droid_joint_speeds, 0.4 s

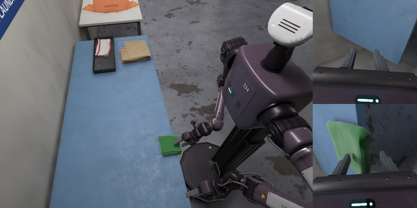R joints -16 14 -61 93 51 -32 -76, 322 -24 14, 67 3 -74, -74 -3 -67, 69. L joints -17 103 -49 140 29 -42 171, 362 313 227, 71 3 -71, -71 -4 -71, 40. Torso joints 882. Base. Camera 540 447 1105, -8 -60 -80, -99 13 0

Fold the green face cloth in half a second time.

[0.02, -0.03, 0.02, -0.13, -0.06, 0.05, 0.08, 0.42, 0.00, 0.00, 0.00, 0.00, 0.00, 0.00, 0.00, 0.64, 0.000, 0.000, 0.000, 0.000]
